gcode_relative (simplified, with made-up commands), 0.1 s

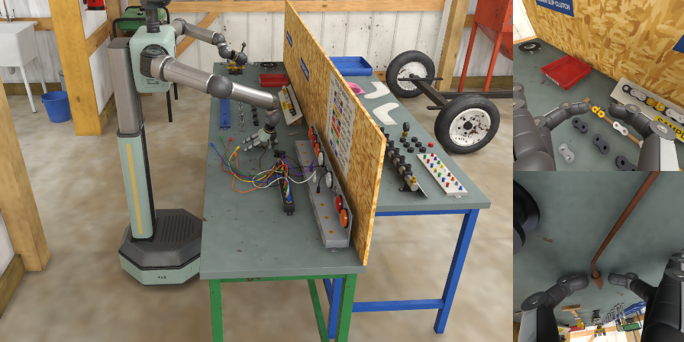R 577 -188 4, -16 44 -88, -98 -16 10, 25, tips 0 -22 128, 23 101 131, 0 20 131, -23 102 129. L 561 516 227, 73 50 -47, 57 -82 1, 25, tips 0 23 129, 23 -102 129, 0 -20 131, -23 -103 129. Base. Camera 420 -2284 1057, 5 87 -49, 100 -6 0

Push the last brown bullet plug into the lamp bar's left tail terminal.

T1 G91 G1 X0.0 Y0.0 Z0.0 A0.0 B0.0 C0.0 S23.1
T1 M100 (thumb) 0.0 1.5 0.4
T1 M100 (middle) 0.0 -2.7 0.1
T2 G91 G1 X0.0 Y0.0 Z0.0 A0.0 B0.0 C0.0 S25.4
